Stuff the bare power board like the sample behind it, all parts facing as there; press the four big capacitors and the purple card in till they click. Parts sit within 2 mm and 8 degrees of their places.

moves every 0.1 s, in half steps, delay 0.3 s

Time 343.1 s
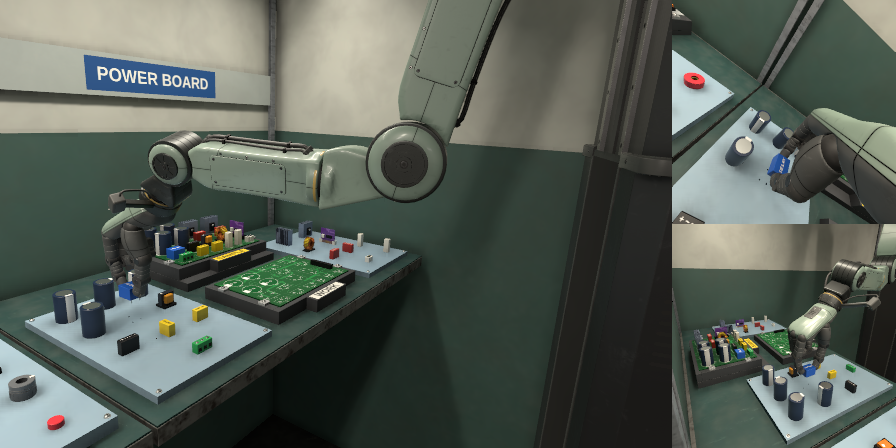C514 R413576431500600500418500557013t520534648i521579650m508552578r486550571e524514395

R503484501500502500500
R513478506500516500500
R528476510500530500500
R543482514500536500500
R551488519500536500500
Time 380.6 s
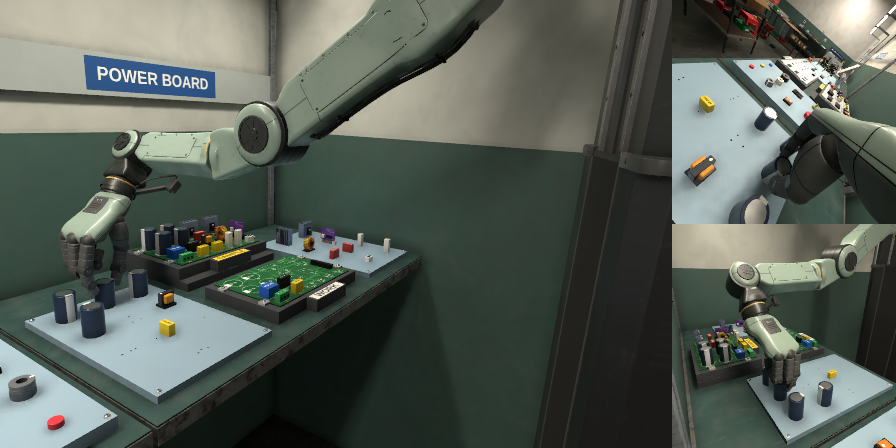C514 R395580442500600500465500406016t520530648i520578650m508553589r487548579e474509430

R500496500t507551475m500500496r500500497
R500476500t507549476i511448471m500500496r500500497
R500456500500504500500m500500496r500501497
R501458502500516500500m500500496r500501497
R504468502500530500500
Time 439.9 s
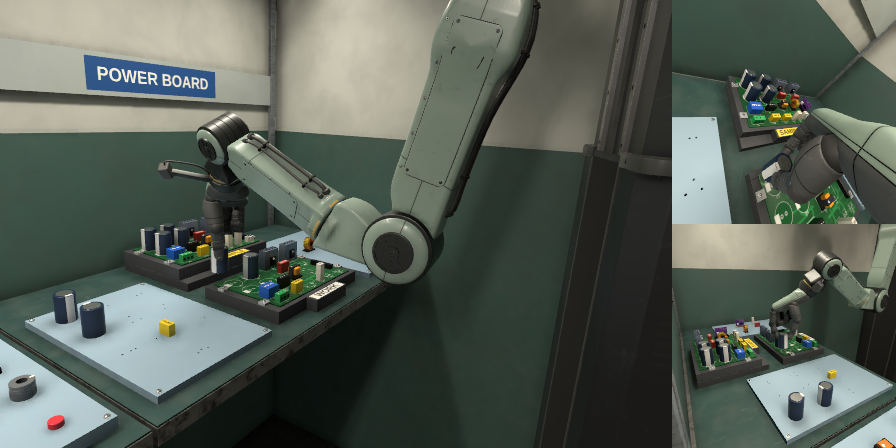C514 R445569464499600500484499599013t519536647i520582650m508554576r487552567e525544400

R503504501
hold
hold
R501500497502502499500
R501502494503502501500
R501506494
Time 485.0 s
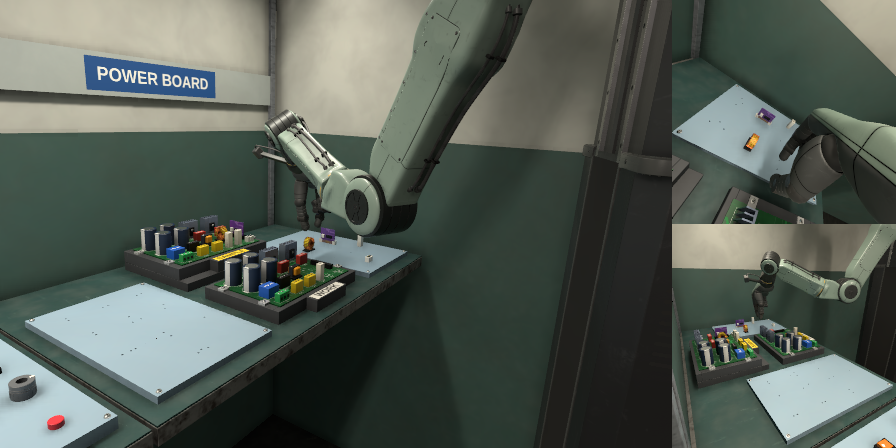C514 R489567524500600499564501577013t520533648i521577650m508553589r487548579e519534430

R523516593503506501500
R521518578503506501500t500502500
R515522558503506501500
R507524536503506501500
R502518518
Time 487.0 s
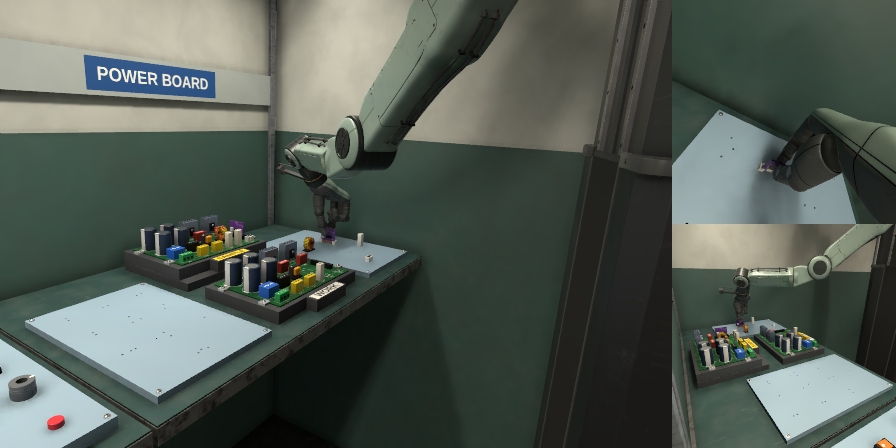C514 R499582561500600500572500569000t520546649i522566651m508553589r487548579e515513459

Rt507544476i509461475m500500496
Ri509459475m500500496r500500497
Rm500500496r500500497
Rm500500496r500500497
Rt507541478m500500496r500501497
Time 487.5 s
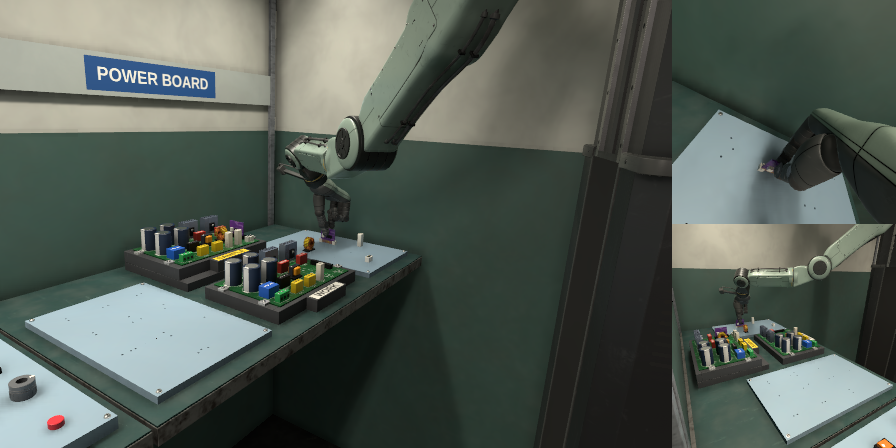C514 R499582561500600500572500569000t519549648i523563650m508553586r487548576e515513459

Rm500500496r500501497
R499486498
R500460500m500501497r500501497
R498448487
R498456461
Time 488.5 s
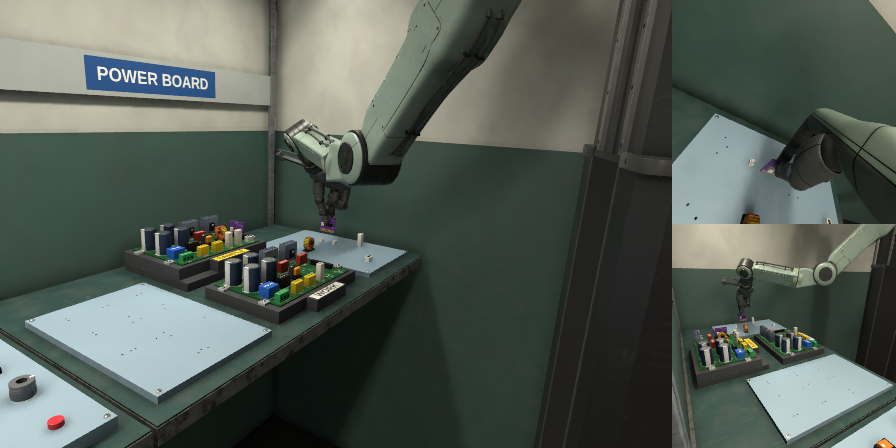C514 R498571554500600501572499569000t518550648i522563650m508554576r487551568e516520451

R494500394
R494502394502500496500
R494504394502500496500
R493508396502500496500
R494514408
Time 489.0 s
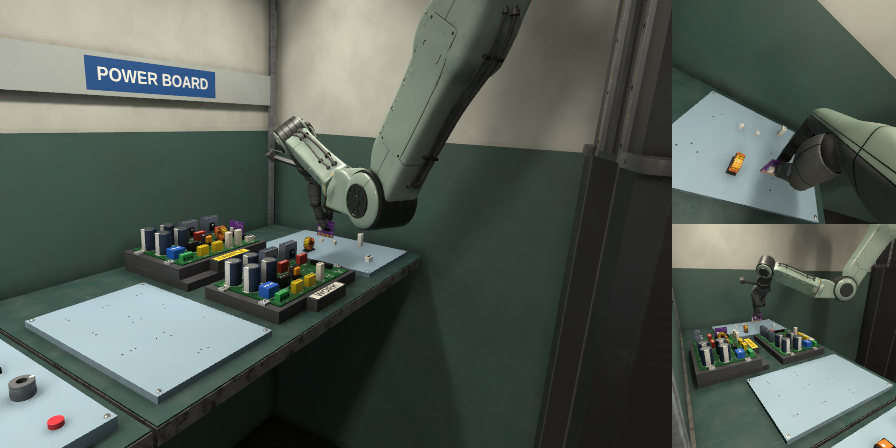C514 R497568527503600505572495569000t518550648i523563650m508554576r487552568e521535430

R497516423501500497500
R498520446502500496500
R498522468
R499514484500500500500
Rt509540478
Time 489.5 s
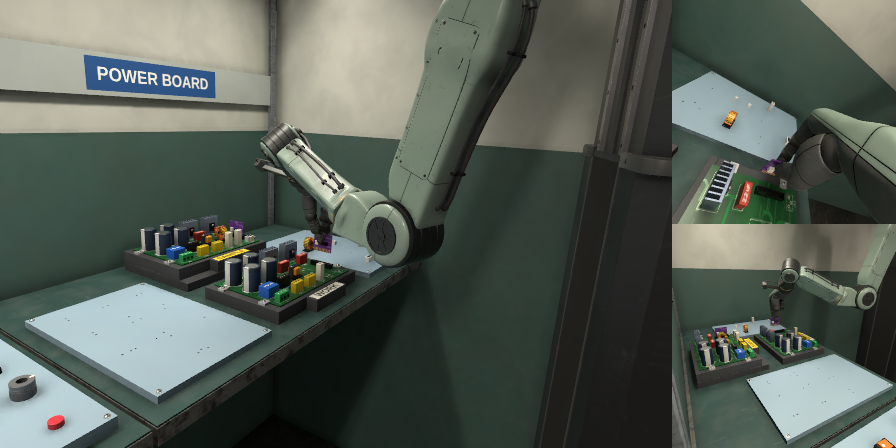C514 R495571501505600508572490569000t518550648i523563650m508554576r487552568e528543410

hold
hold
R500502500
R499504498500504500500
R499506498
R500508500
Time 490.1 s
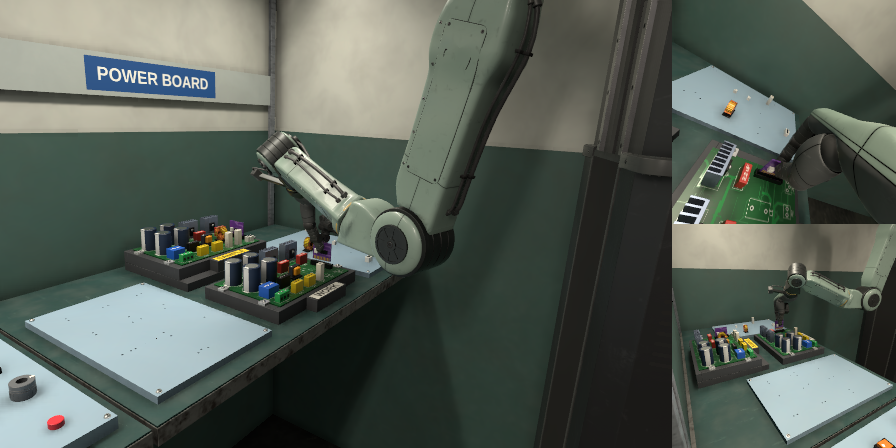C514 R495574497506599509571489569000t519550648i523563650m508554576r487552568e530544407

R500508500
R500508500
R500508500
R500510500
R500500500
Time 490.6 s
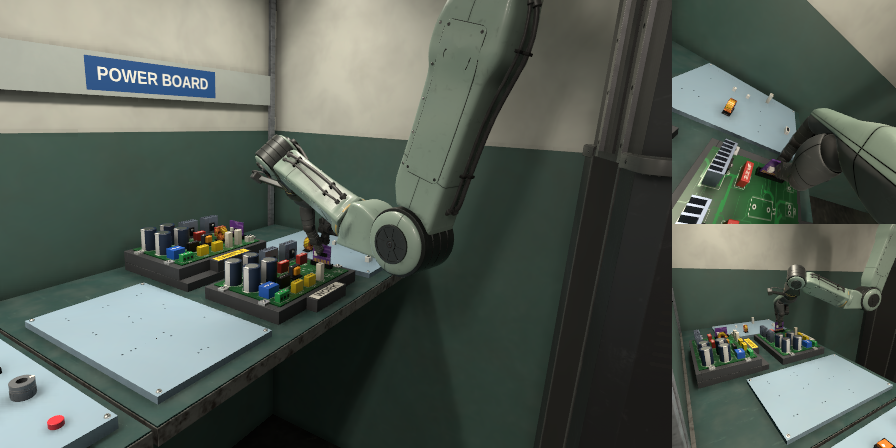C514 R495575496506599509573489568000t519550648i523563650m508554576r487552568e529544407

hold
hold
hold
hold
hold
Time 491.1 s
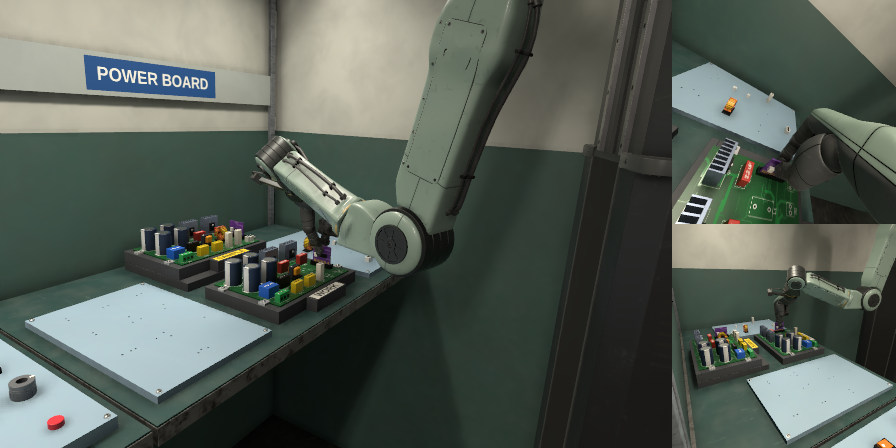C514 R495576496506599509573489568000t519550648i523563650m508554576r487552568e529544407

hold
Rt510540478i509458474
R500498500
R500498500502498499500
R500498500503496498500
R500502500503496498500
R502506499
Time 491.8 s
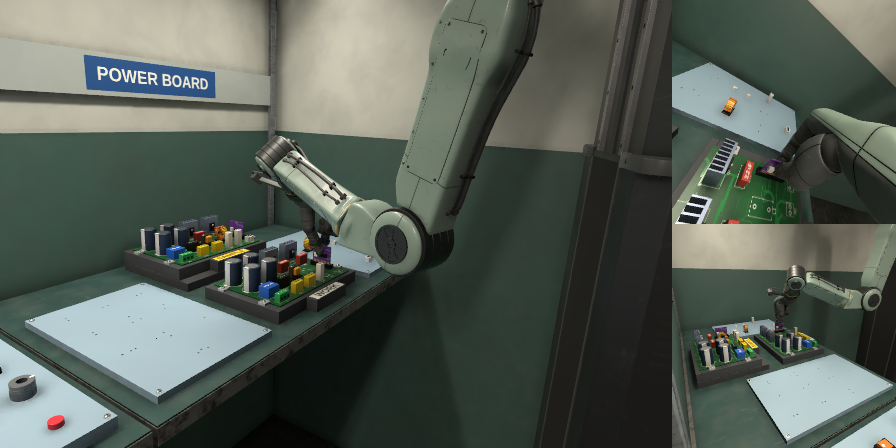C514 R495576496506599509573489568000t519550648i523563650m508554576r487552568e530544407

R502510499
R500512500
R500514500
R500498500
hold
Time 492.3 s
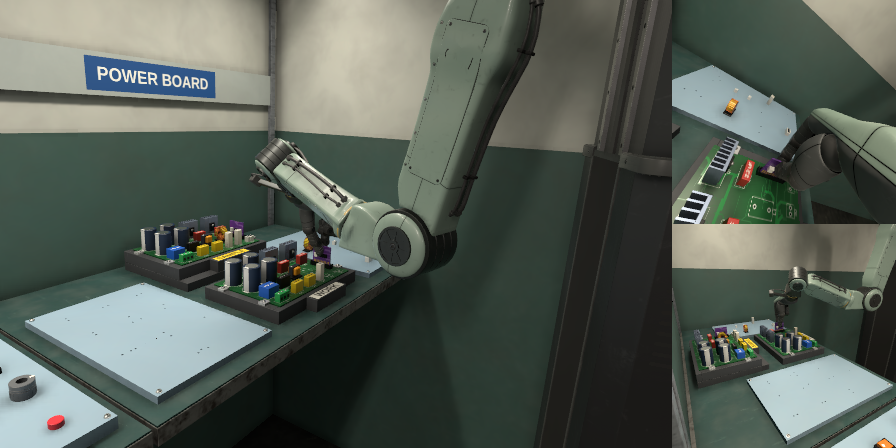C514 R495576496507599512571487569000t519550648i522563650m508554576r487552568e530544406

hold
hold
hold
hold
hold
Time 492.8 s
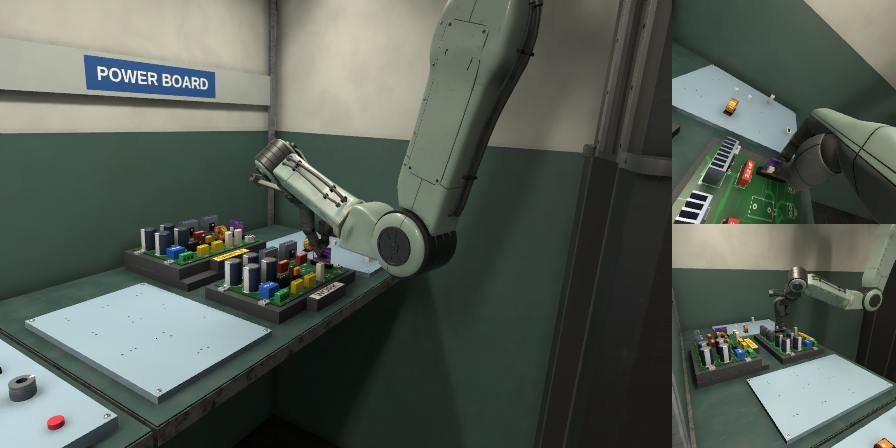C514 R495576496507599511571487569000t519550648i522563650m508554576r487552568e530544406

hold
R502498499
R502498499503498501500
R502500499506496501500
R502504499
R500508500
R500510500
R500500500
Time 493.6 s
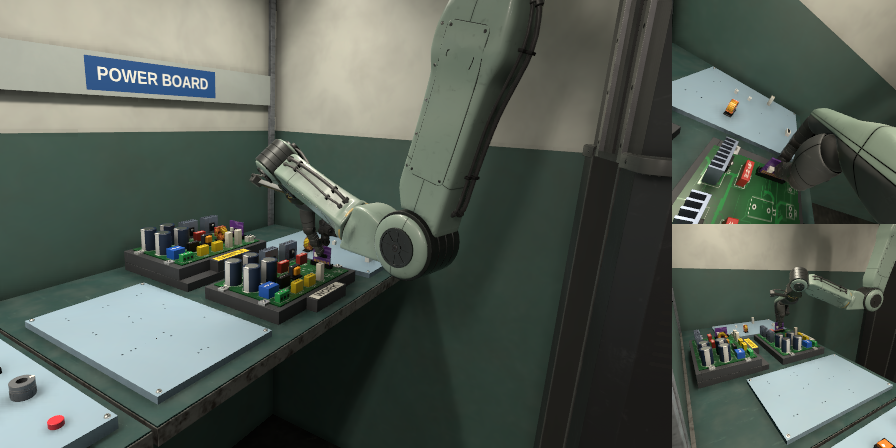C514 R495576496507599513570486570000t519550648i522563650m508554576r487552568e531544404

hold
hold
hold
hold
hold
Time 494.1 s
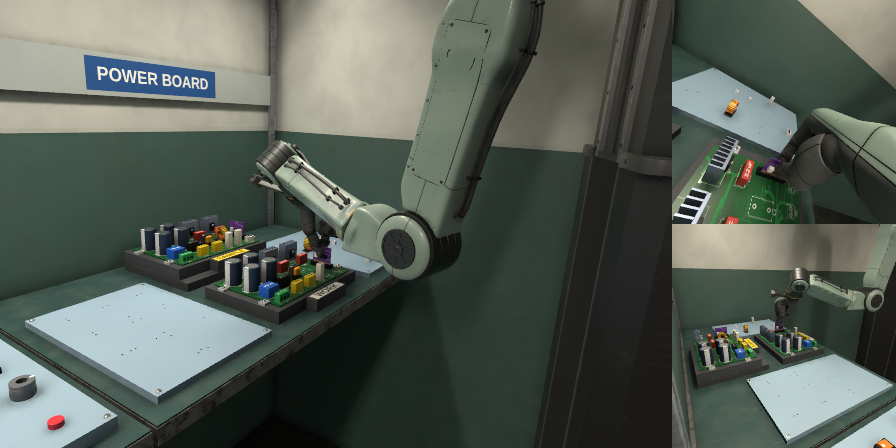C514 R495576496507599514570486570000t519550648i522563650m508554576r487552568e532545404

R500498500
hold
R500498500502498499500t511540479
R500498500501494497500
R500500500501494497500
R500502500502496499500
R500506500
R500510500
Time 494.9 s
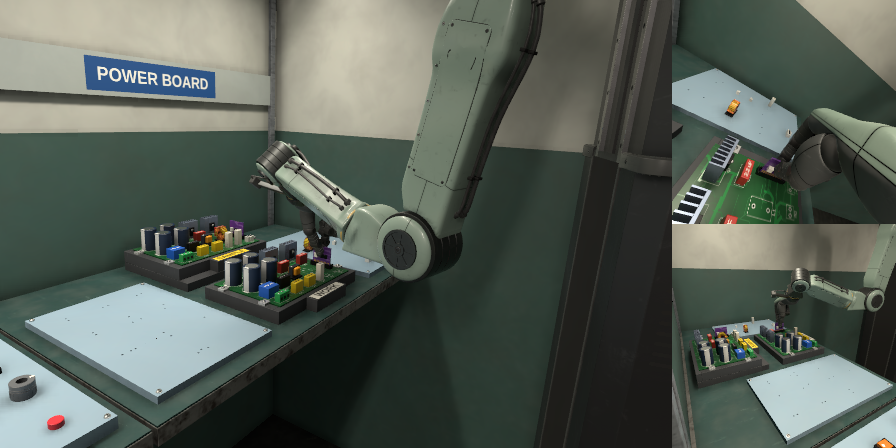C514 R495576496508599514568485572000t520550648i522563650m508554576r487552568e532545404

R500500500
hold
hold
hold
hold
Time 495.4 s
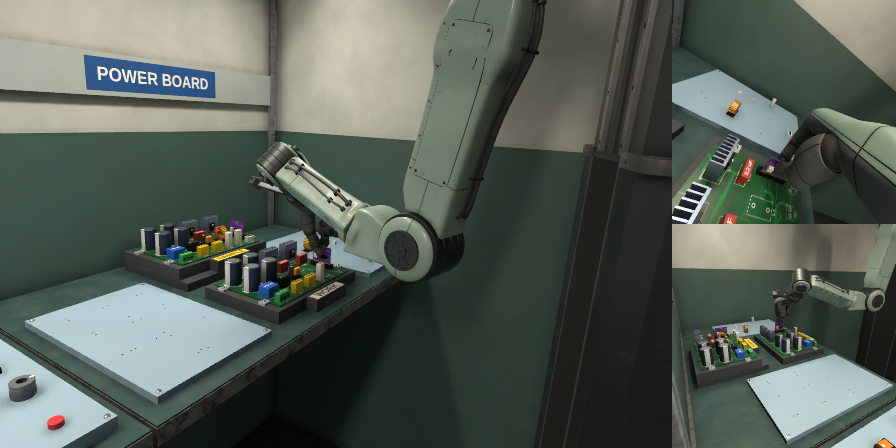C514 R495576496508599515567484572000t520550648i522563650m508554576r487552568e532545403

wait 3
R500498500
R500498500500498500500
R500498500501496502500
R502500499502496503500
R503504501
R501506502
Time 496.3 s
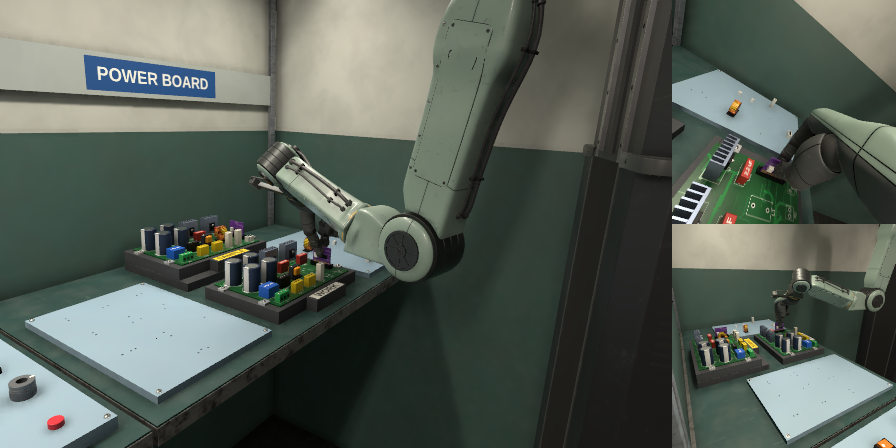C514 R495576496507599515566484573000t520550648i522563650m508554576r487552568e532545403

R500510500
R500512500
R501500502
hold
hold
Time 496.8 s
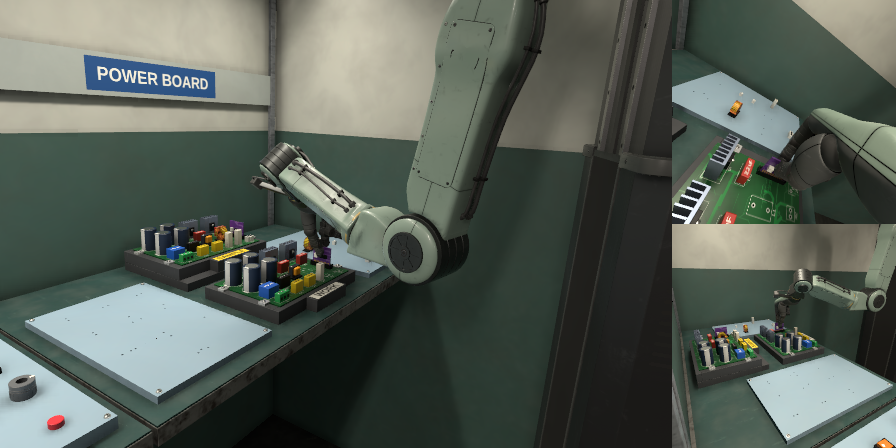C514 R495576496506599516566484574000t520550648i522563650m508554576r487552568e534545402

R500500500
hold
hold
hold
R500498500
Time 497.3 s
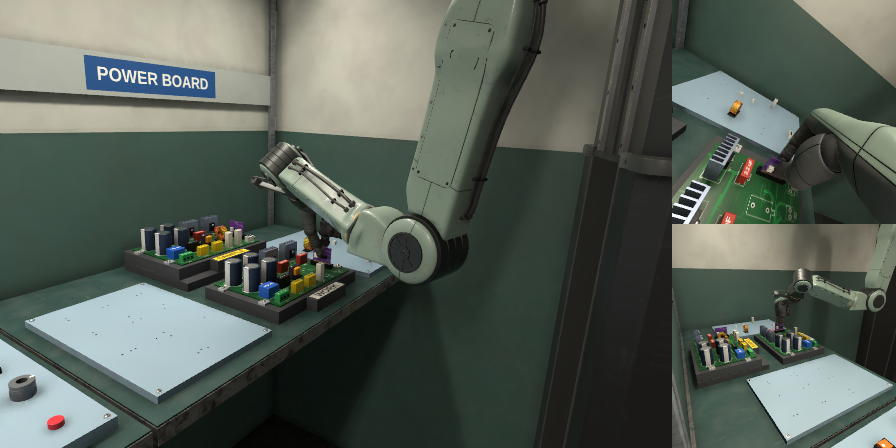C514 R495576496506599516566484574000t520550648i522563650m508554576r487552568e534545402

hold
R500498500504500502500
R501500497506500506500
R501504497
R500508500
R500514500
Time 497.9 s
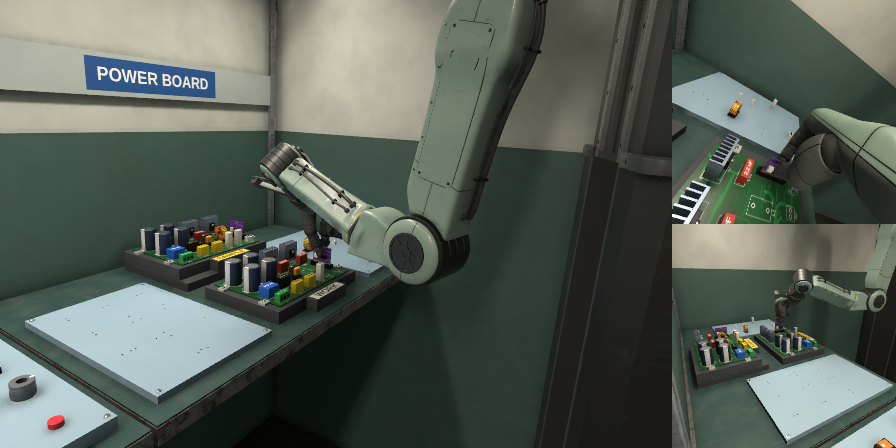C514 R495576496505598517566484573000t520550648i522563650m508554576r487552568e534545402

R500500500
hold
hold
Rt510539479i510457473
hold
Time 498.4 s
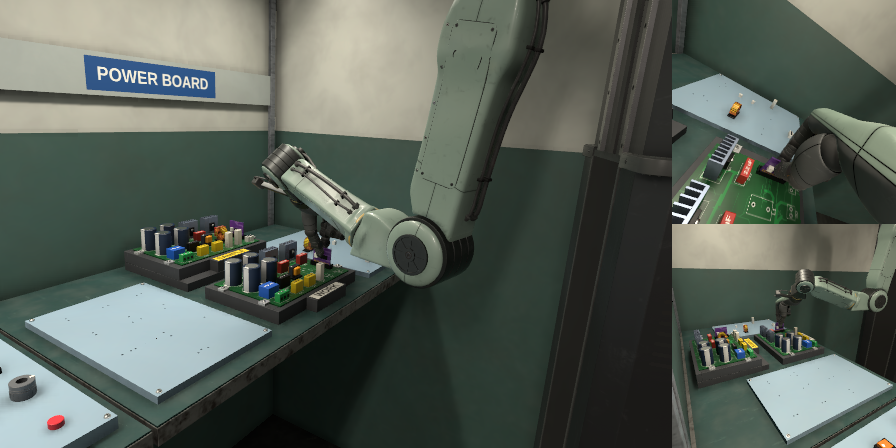C514 R495576496504598518566484573000t520550648i522563650m508554576r487552568e535545401

hold
hold
R500506500
R500510500
R499514498
R502518499
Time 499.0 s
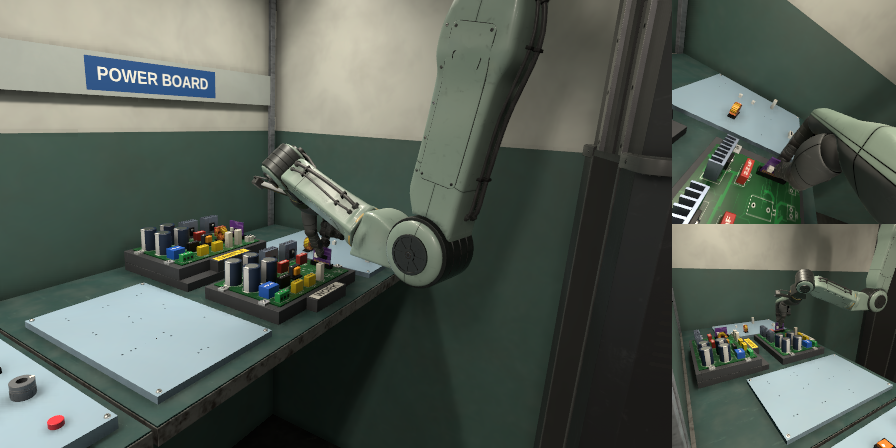C514 R495576496504598518566484573000t520550648i522563650m508554576r487552568e535545401

R502520499
R501522497
R502522496
R500500500500500500500
Rt506540478i509457474
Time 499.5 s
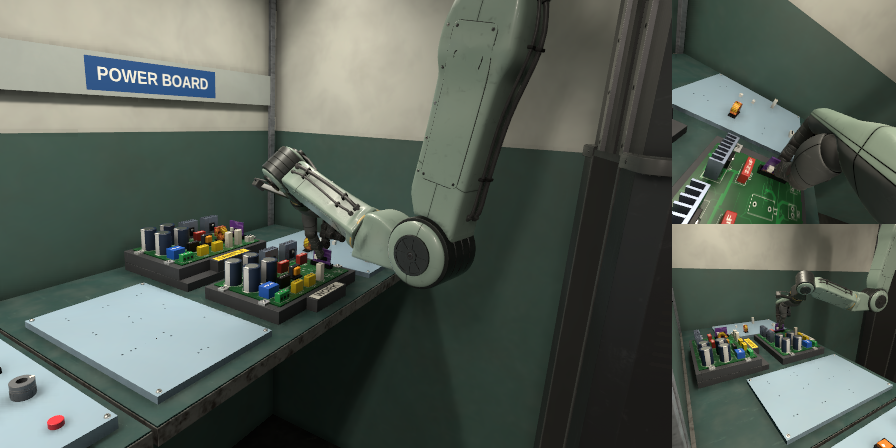C514 R495578496503598519566484573000t520550648i522563650m508554576r487552568e535545400

R501502502
hold
hold
hold
R502502499497500499500t506537481i508461478
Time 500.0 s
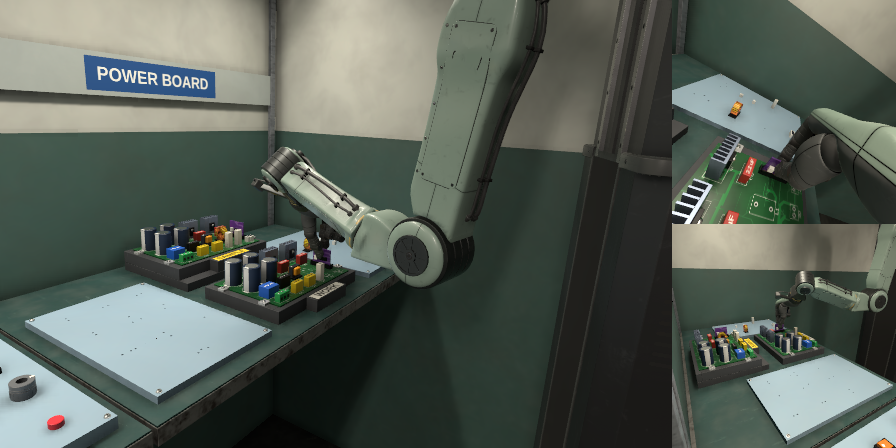C514 R495578496503598519566484573000t519550648i522564650m508554576r487552568e535545400

Rt502518493i503481492
Rt500499500i500500499
Ri500501500
Rt500499500
Ri501500500
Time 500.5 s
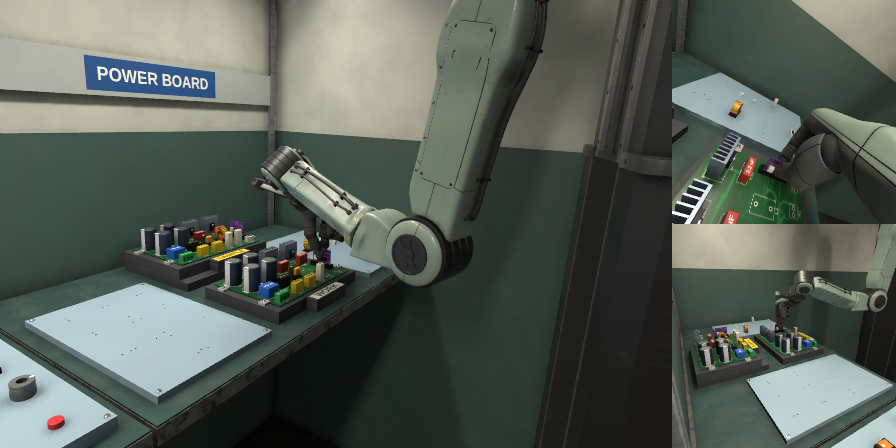C514 R495578496503598518566484573000t519550648i522564651m508554576r487552568e535545401

R503502501t500498500i500500499
Rt500494500i500505499m500499502r500499502
Rt500491500i499507499m500501505r500498506
Rt500490501m500499507r500499506
R500498500t500495501i499502501m500499504r500499507
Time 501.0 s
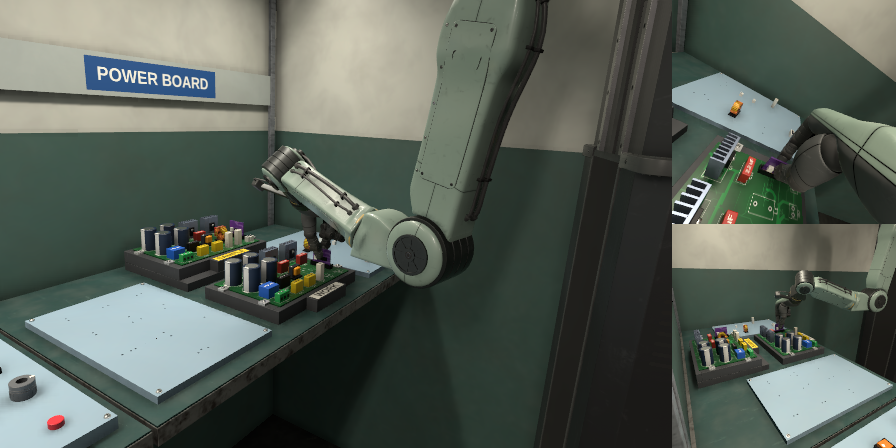C514 R495578496503598518566484573000t519547648i522567650m508554576r487552568e535545401

R500480500t500500501m500497506r500499506
R500458500t500502500r500498505
R508446509m500499504
R524450522496498501500t500501500m500501502
R543468539493496500500t500497500i499503500m500501502
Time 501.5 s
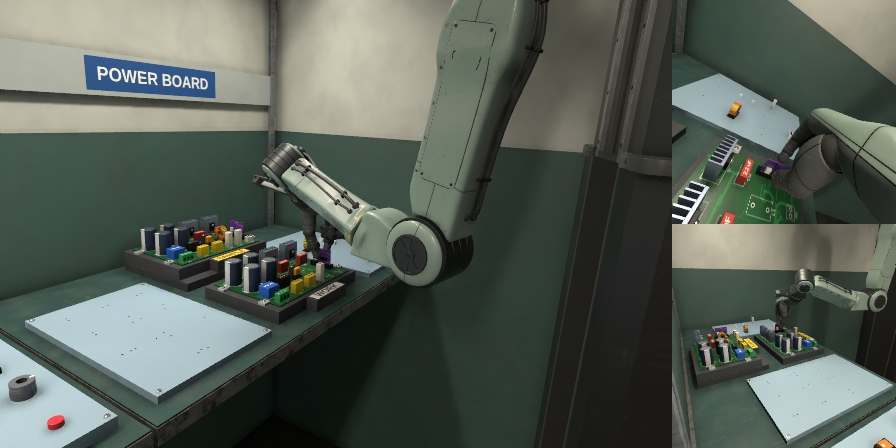C514 R496575496503598518566484573004t519538649i521573651m508551585r487549578e535545401

R560488554491496501500t500494500i499507499m500501502
R568508558491496501500t500491500i499509500
R568520558493496500500i499507500
R565528558494496502500
R562536557492496503500
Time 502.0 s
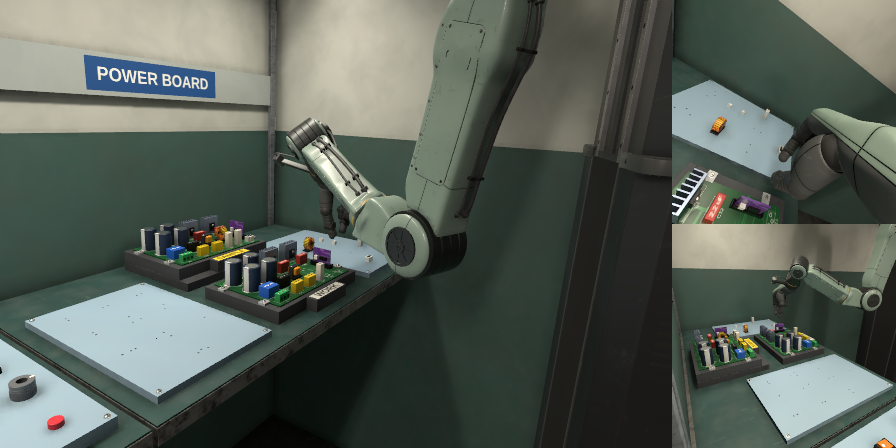C514 R506566505502599512564490576009t519536649i521577650m508552589r487548579e534545406

R554542548493496500500
R543542539493496500500
R528538524493498500500
R513532513496498501500
R503520505
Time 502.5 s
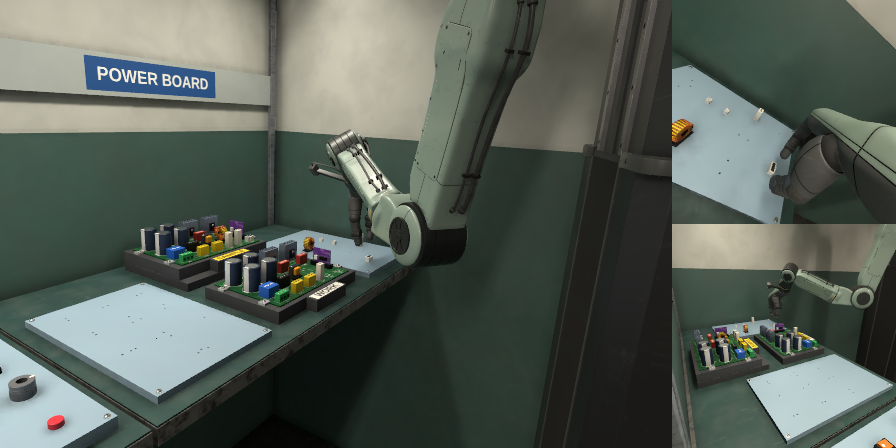C514 R523576520500600503561497579017t519530649i520582650m508552590r487548579e536543413

hold
hold
R500500500
hold
R500504500
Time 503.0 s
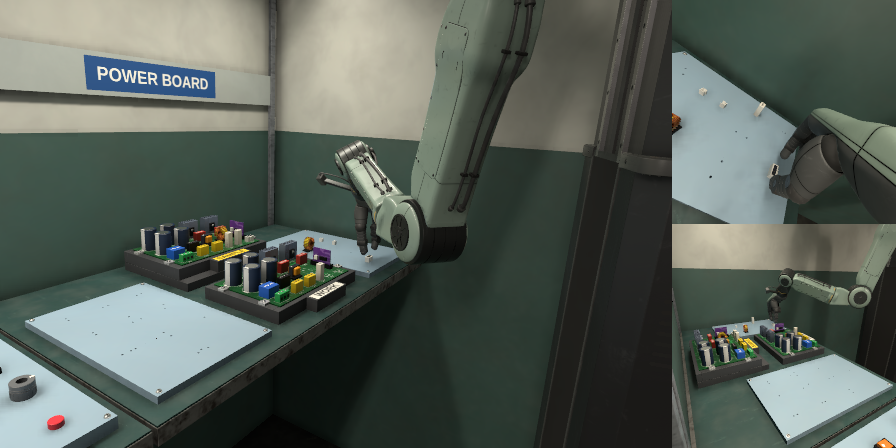C514 R526581522500600500560500580017t519530649i520582650m508552590r487548579e537543416

R500514500500498500500
R500524500t500504500i500496500
R500528500500498500500t501507500i501494500
R500522500t500506500i501494500
R502512499t500505500i501493500
Rt500505500i501494500
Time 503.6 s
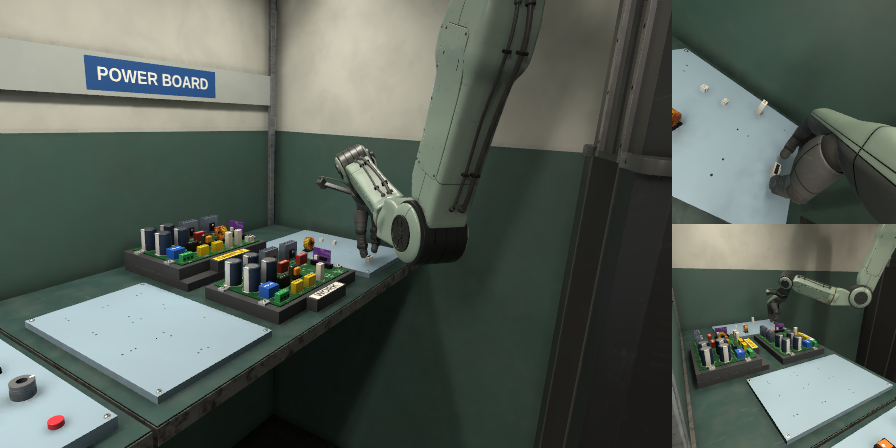C514 R526584523500600500559500580016t519531649i520581650m508552590r487548579e538543415

R499500498t500504499i500495499
Rt501511496i501489496m500500497r500500497
Rt502518494i503482493m500499496r500500496
Rt502519494i503482493
R500492500t502520494i503481494m500500496r500500497
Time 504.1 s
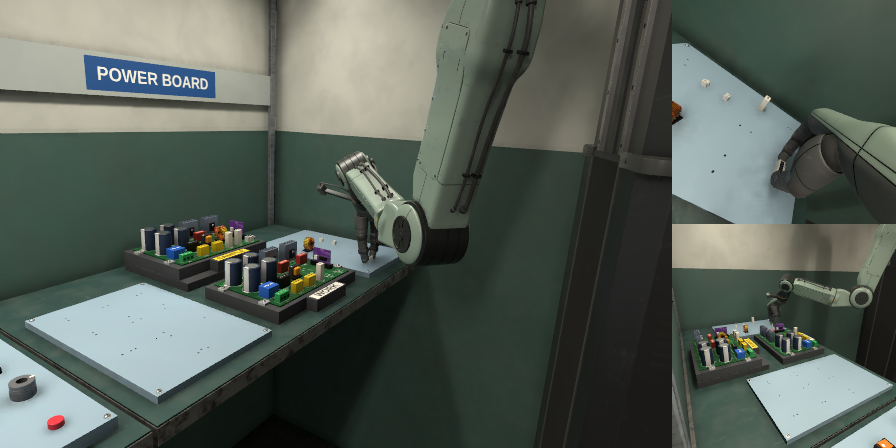C514 R526587523500600500559500581007t519537649i521574651m508552590r487548579e538543414

R500472500i503482494m500500496r500500497
R496454493m500500496r500500497
R482452473t502519494m500500496r500501497
R469460451m500500496r500501497
R458472430
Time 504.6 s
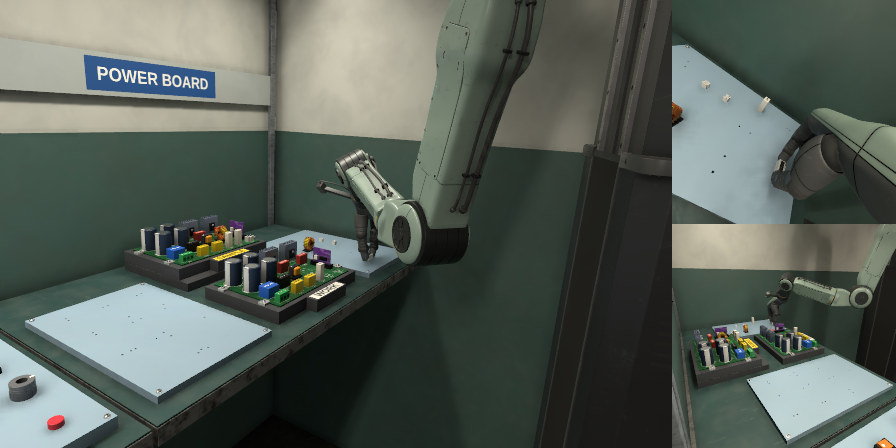C514 R526585523500600500559500581005t519538648i521573650m508552584r487548574e538543415

R448486419m500501497r500501497
R446496416
R447504417497502499500
R454512427m500501498r500502499
R464518442
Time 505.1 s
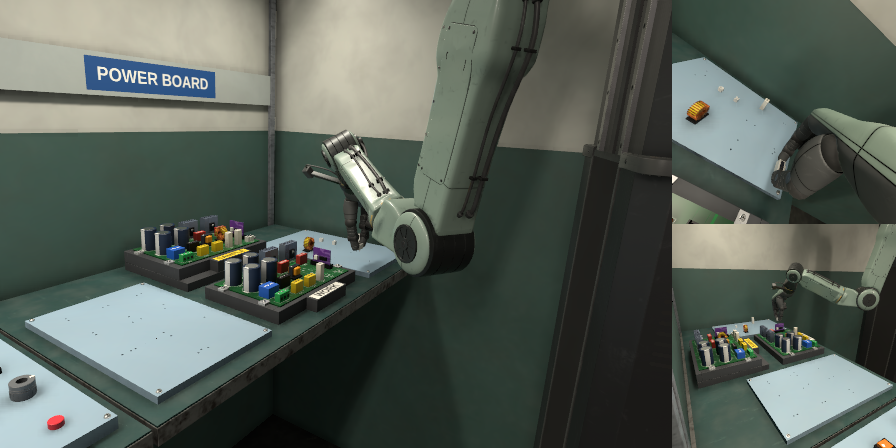C514 R517575508500600501559499581005t519538648i521573650m508552578r487550570e538545406

R477522462
R487522480
hold
hold
R500500500
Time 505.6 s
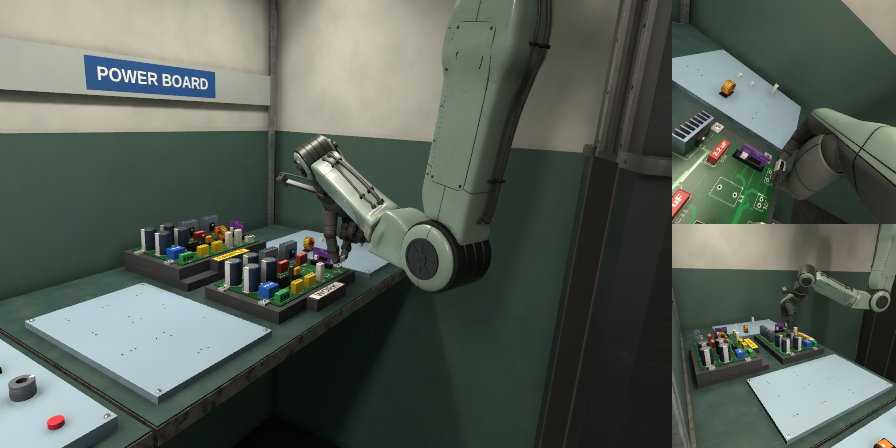C514 R506578490501600501560499580006t519538648i521573650m508554575r487552567e540546397

hold
hold
R499502498501500497500
R499506498502500496500
R498508501
R500508500
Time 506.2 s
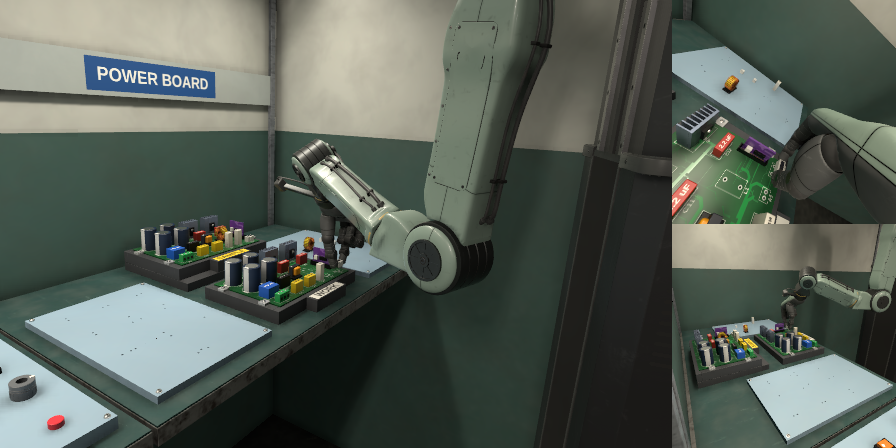C514 R505580489500600500560500580006t519538648i521573650m508554575r487552567e541546397

R500506500
R500508500
R500508500
R500506500
hold
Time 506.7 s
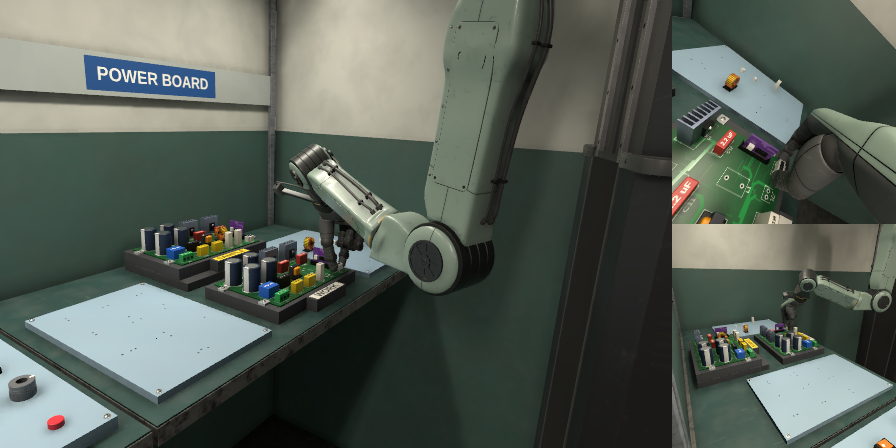C514 R505582489502600501560498580006t519538648i521573650m508554575r487552567e541546396

hold
Rt502512497i502487496
Rt500503499i500497499
Rt500499500i500501500
hold
Rt500499500
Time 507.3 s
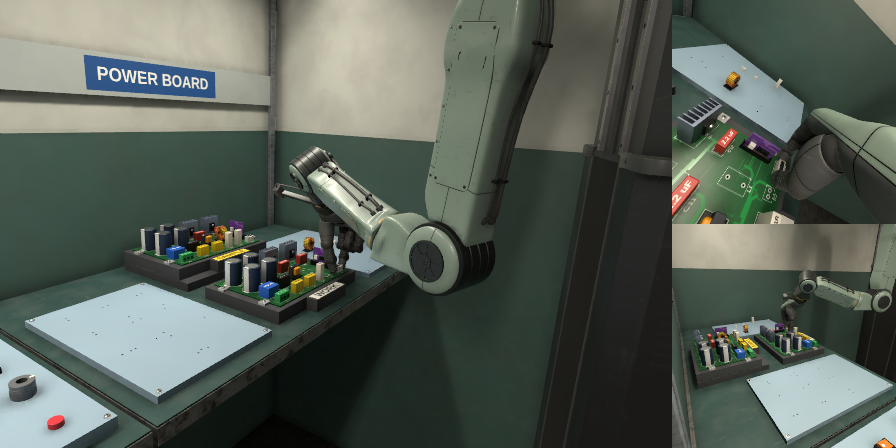C514 R505583489502600501560498580006t519538648i521574650m508554575r487552567e541546396

Rt500499500i500501500
Rt500496500i499503500
Rt500495500i499505500
Rt500494500
Rt500495500i500501499
R500494500t500496501i500499500
R500472500
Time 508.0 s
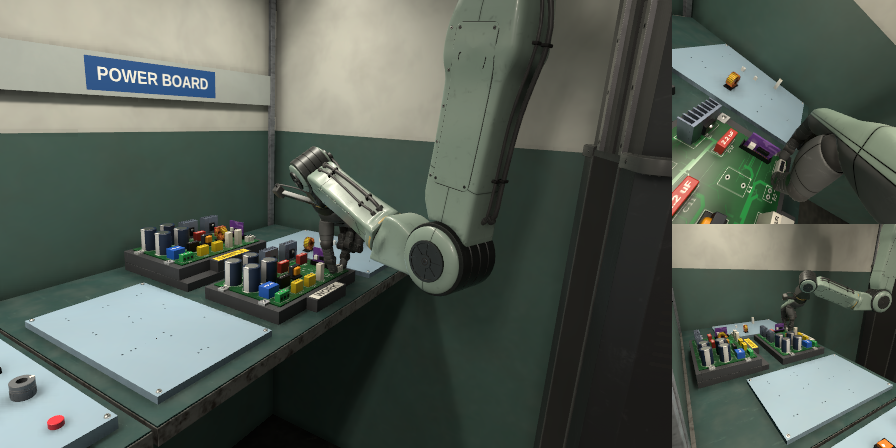C514 R505583489502600501560498580012t519535648i520578650m508554575r487552567e541546396

R501452504500496500500t500501500i500501500m500499505r500498504
R504450514500482500500m500498508r500499506
R509460528500468500500t500504500i500497500m500499513r500497511
R513470544500464500500t501501500i500498500
R515476558500464500500t501506499i501493499m500501504r500499504
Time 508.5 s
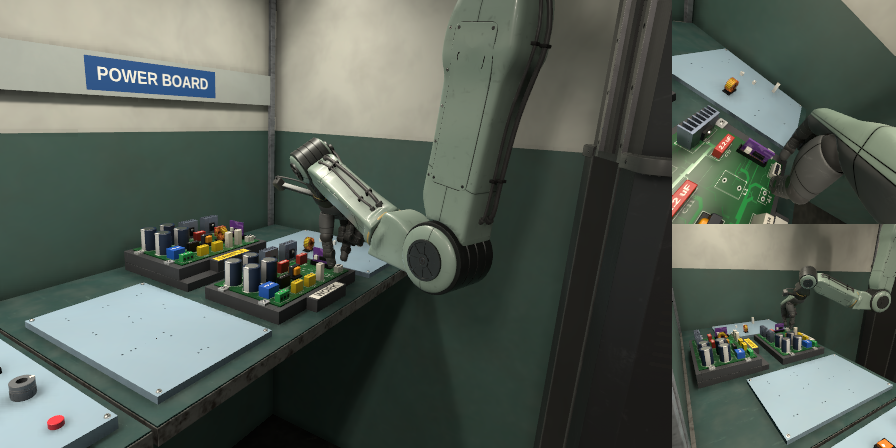C514 R505577490502600501559498581017t519530649i520579650m508553576r487551568e540546397

R516484564500464500500t500501500i500499500m499501502r500500502
R517490565501462502500t500503499i500497499r500500501
R517492565501462502500t500498501i500502501m500500501
R517494565501464502500t500499500i500499500
R519498564501464502500t500506499i501493498m500500498r500500498
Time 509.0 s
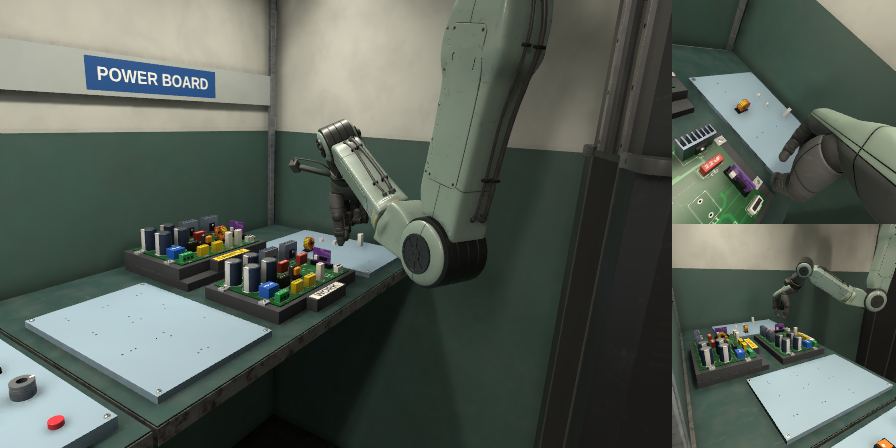C514 R508569503502600501529499596009t520535648i521575650m508552589r487549579e540546402

R517500565500464500500t500501500i500501500m499500500r500499500
R517500565500464500500m500500501r500500501
R516502564501464502500i499505501m500500501r500500501
R516504564501464502500
R517506565501464502500
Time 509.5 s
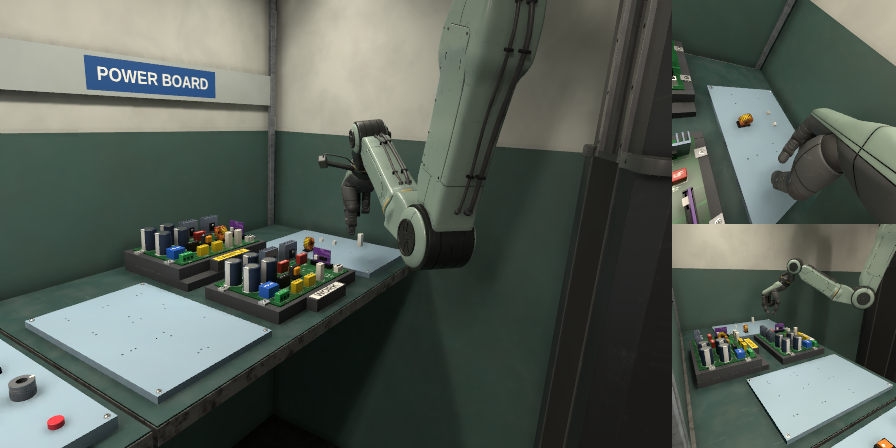C514 R513568521501600500493500600005t520538648i522572649m508553588r487548579e540543414

R517508565501464502500
R516510564500464500500
R516512564500464500500
R516512559501464502500
R515514550501464502500
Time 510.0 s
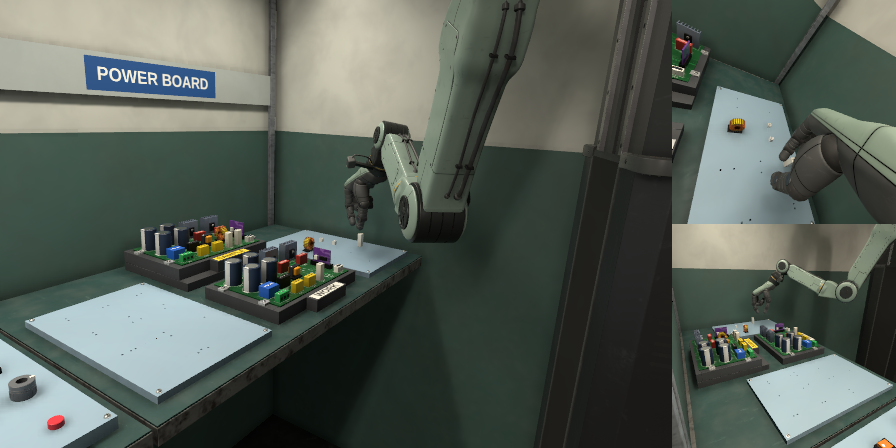C514 R518570539500600500459500591010t519536648i521577650m508553590r487548580e542538431

R511516541500462500500
R508518526500462500500
R503514512500468500500
R501506504502484499500
hold
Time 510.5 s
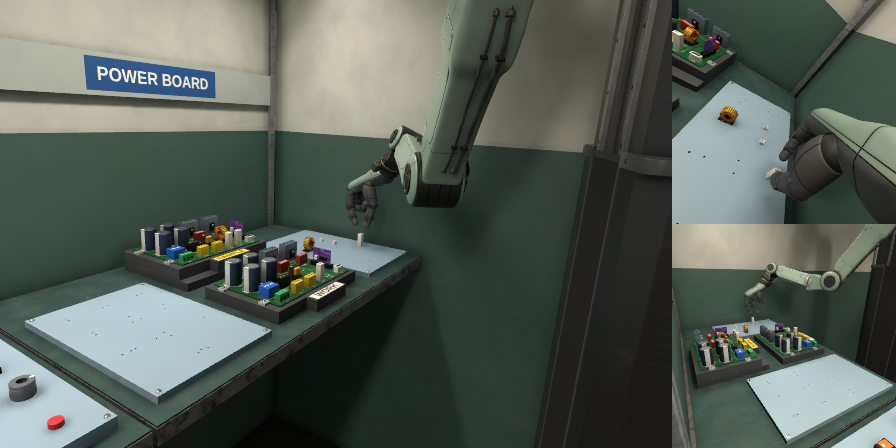C514 R522574554500600499429500571010t519536648i521577650m508553590r487548580e546526451

R499500498
hold
R500506500
R500524500500504500500
R500538500500506500500t500502500i500498500
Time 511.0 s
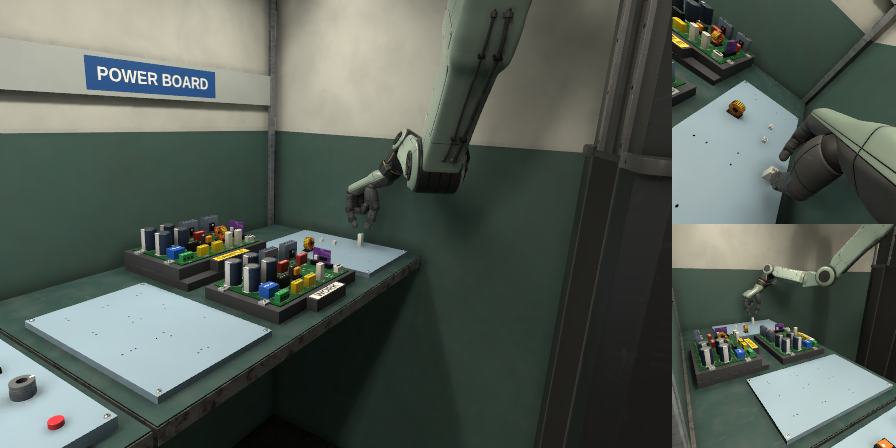C514 R522575556500600500420500560010t519536648i521577650m508553590r487548580e547522456

R500536500t500505500i500496500
R500524500i500496500
R501510497t500504500i501496500
Rt500504500i501496500
R500500500i501496500
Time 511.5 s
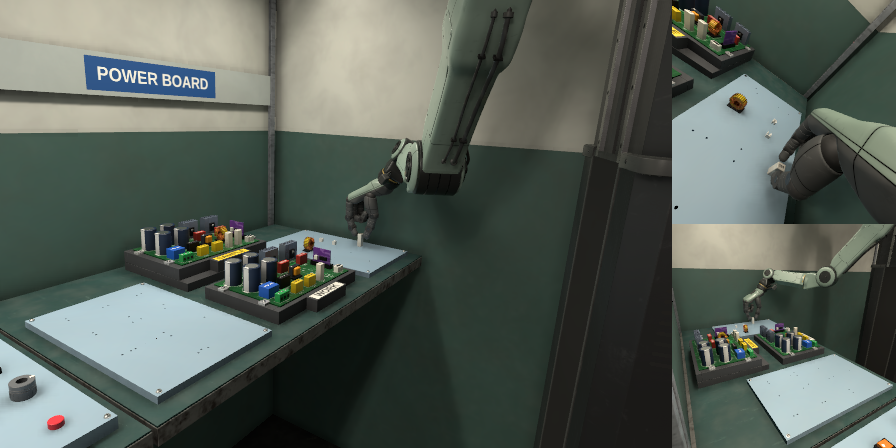C514 R522582556500600500421500562007t520538648i521575650m508553590r487548580e547522456

Rt500504500i500496500
Rt500504498i500495498m500500499r500500499
Rt501511496i501489496m500500496r500500497
R500494500t502518493i503483493r500500496
R500472500m500500496
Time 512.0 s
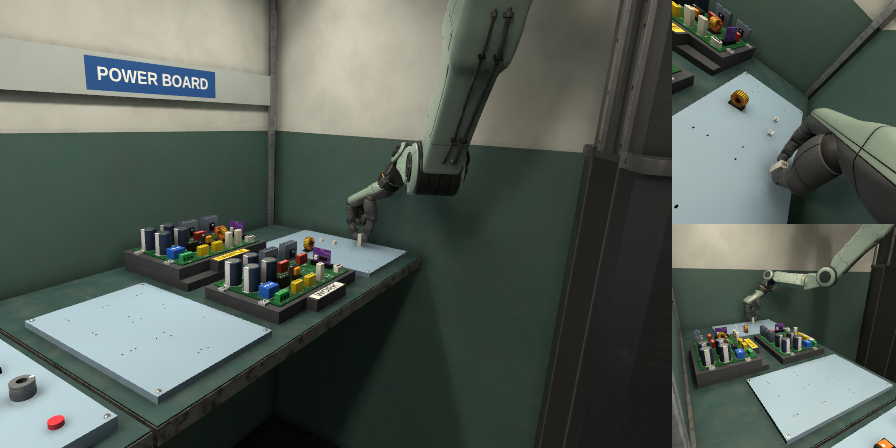C514 R522583556500600500421500562000t520542649i522570651m508553590r487548580e547523455

R497452492m500500496r500500497
R491450468i503483494m500500496r500500497
R483456442m500500496r500500497
R477462426499500503500m500500496r500501497
R473466417r500501497
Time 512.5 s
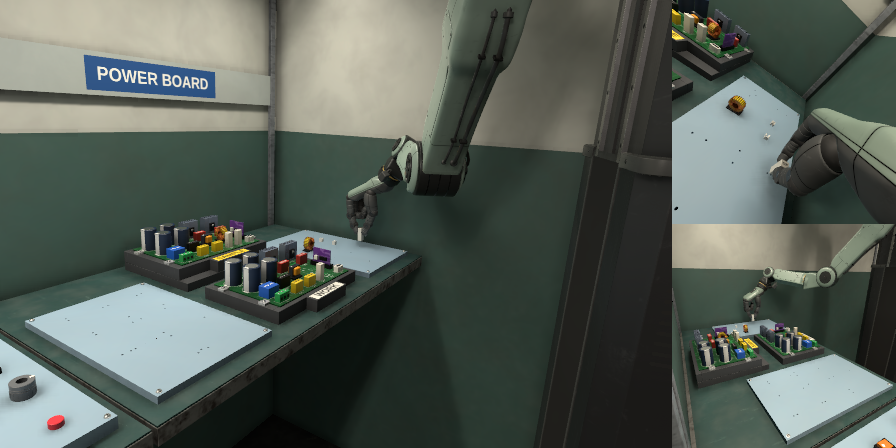C514 R522578556500600500421500562000t520544648i522569650m508553584r487548575e547523455

R470472409498502501500m500500497r500501497
R470476405m500501497r500501497
R470480402498500501500
R469482400
R469486400498500501500m500500499r500502499
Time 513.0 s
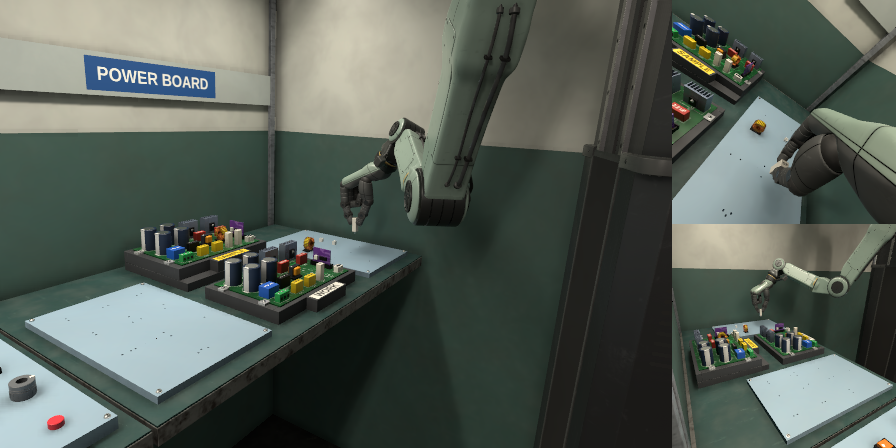C514 R516567535499600501422499563000t520544648i522569650m508553579r487550570e545535437

R468490401
R469496400498500501500
R468502399499500503500
R468514401
R472528408
